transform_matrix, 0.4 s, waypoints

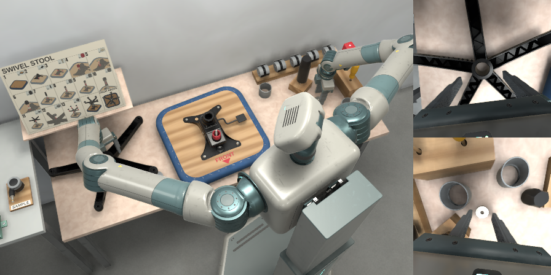R 427 -554 37, 0 1 -100, -86 52 0, 58. L 712 418 91, 0 0 -100, 1 -100 0, 122. Base. Camera -286 512 1784, 42 -26 -87, -58 -82 -4
right matrix: -0.516 -0.856 0.002 0.427 -0.856 0.516 0.007 -0.554 -0.007 0.002 -1.000 0.037; gripper: 0.058
left matrix: 1.000 0.008 -0.003 0.712 0.008 -1.000 0.001 0.418 -0.003 -0.001 -1.000 0.091; gripper: 0.122
base: 0.000 0.000 0.000

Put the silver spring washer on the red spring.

right matrix: -0.516 -0.856 0.002 0.428 -0.856 0.516 0.007 -0.553 -0.007 0.002 -1.000 0.038
left matrix: 1.000 0.008 -0.002 0.712 0.008 -1.000 0.000 0.418 -0.002 0.000 -1.000 0.091
